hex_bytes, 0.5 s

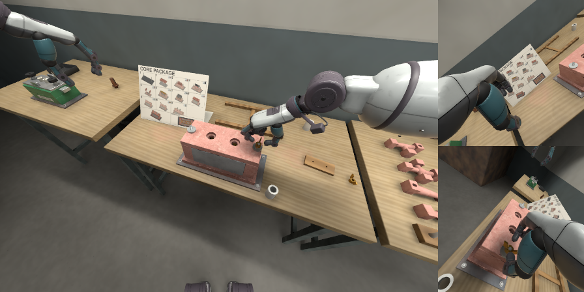R 150 423 359, 1 100 1, -94 1 34, 19, tips 24 30 134, 25 84 135, 9 55 84. L -461 234 498, 1 100 -1, -49 0 -87, 69, tips 21 -13 153, 29 -103 155, 6 -103 155. Base. Head 0 51. Camera 615, 0 78 63, 100 0 0

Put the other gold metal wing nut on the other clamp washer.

4FB4F06DB8008017B4D737FF7F18007FF8137FE8007EF8468008008008008008006AF800800800800800800800800800800800800800800
